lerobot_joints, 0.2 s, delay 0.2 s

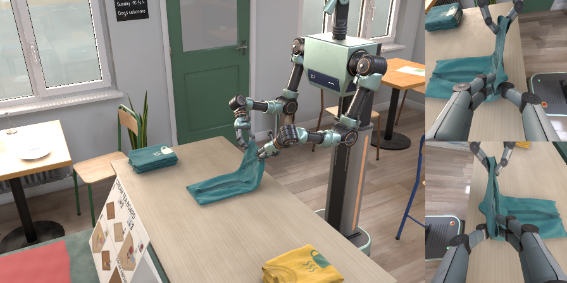R joints 12 -1 97 41 -96 6, 507 -74 159, 15 67 -73, 98 -2 18, 0, tips 0 -11 147, 12 6 147, -12 5 147. L joints 14 -2 95 41 -97 5, 510 71 159, 12 -67 -73, -98 2 -18, 0, tips 0 6 146, 12 -6 147, -12 -6 148. Torso joints 794. Base. Camera 1404 1453 1035, -38 -82 -43, -90 44 -4
{"right_j1.pos": 11.8, "right_j2.pos": -1.4, "right_j3.pos": 97.1, "right_j4.pos": 40.7, "right_j5.pos": -95.7, "right_j6.pos": 6.4, "right_grip.pos": 0, "right_thumb_x.pos": 0.0, "right_thumb_y.pos": -10.7, "right_thumb_z.pos": 146.8, "right_index_x.pos": 11.5, "right_index_y.pos": 6.4, "right_index_z.pos": 147.5, "right_middle_x.pos": -11.5, "right_middle_y.pos": 5.5, "right_middle_z.pos": 147.3, "left_j1.pos": 13.6, "left_j2.pos": -1.7, "left_j3.pos": 95.0, "left_j4.pos": 40.7, "left_j5.pos": -97.1, "left_j6.pos": 4.7, "left_grip.pos": 0, "left_thumb_x.pos": 0.0, "left_thumb_y.pos": 6.3, "left_thumb_z.pos": 145.7, "left_index_x.pos": 11.5, "left_index_y.pos": -6.3, "left_index_z.pos": 147.1, "left_middle_x.pos": -11.5, "left_middle_y.pos": -6.3, "left_middle_z.pos": 148.0, "t1.pos": 793.5, "forward.pos": 0.0, "left.pos": 0.0, "turn_left.pos": 0.0}

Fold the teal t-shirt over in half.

{"right_j1.pos": 12.1, "right_j2.pos": -1.4, "right_j3.pos": 96.6, "right_j4.pos": 40.7, "right_j5.pos": -95.6, "right_j6.pos": 6.3, "right_grip.pos": 0, "right_thumb_x.pos": 0.0, "right_thumb_y.pos": 17.6, "right_thumb_z.pos": 131.0, "right_index_x.pos": 11.5, "right_index_y.pos": -14.9, "right_index_z.pos": 136.3, "right_middle_x.pos": -11.5, "right_middle_y.pos": -16.4, "right_middle_z.pos": 136.2, "left_j1.pos": 14.0, "left_j2.pos": -1.7, "left_j3.pos": 94.4, "left_j4.pos": 40.7, "left_j5.pos": -97.0, "left_j6.pos": 4.7, "left_grip.pos": 0, "left_thumb_x.pos": 0.0, "left_thumb_y.pos": -19.3, "left_thumb_z.pos": 130.5, "left_index_x.pos": 11.5, "left_index_y.pos": 13.7, "left_index_z.pos": 136.6, "left_middle_x.pos": -11.5, "left_middle_y.pos": 15.9, "left_middle_z.pos": 135.5, "t1.pos": 793.6, "forward.pos": 70.2, "left.pos": -1.1, "turn_left.pos": 0.0}
